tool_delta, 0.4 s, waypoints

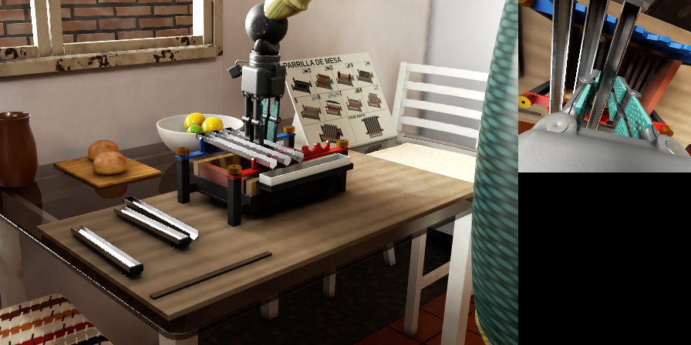R 9 329 1333, -3 100 3, 74 0 67, 26. Base. Camera 515, 0 30 95, 100 -2 0

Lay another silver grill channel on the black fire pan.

R497465476500499501500 B500500500
